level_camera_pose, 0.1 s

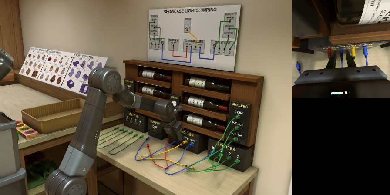R 177 564 1285, 37 85 38, 72 0 -70, 30. Base. Camera 1414, 0 26 97, 100 -1 0
R544641571537585538572500430030 B500500500

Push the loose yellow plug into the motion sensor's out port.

R543636566540585534565500424030
